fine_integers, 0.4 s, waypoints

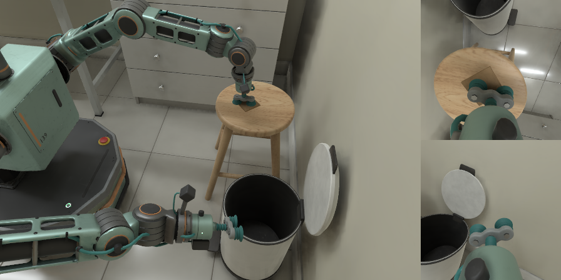R 751 -291 556, 96 21 -19, 28 -78 56, 40. L 731 182 510, 12 -2 -99, -99 12 -12, 0. Camera 736 -585 1149, -11 67 -73, 99 16 0
75117,-29066,55631,20661,8991,18186,4000,73098,18179,50967,-20310,22859,-1439,0

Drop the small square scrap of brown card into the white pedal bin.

75129,-29057,55624,20663,8993,18185,4000,73588,16263,51330,-20183,22636,-2205,0
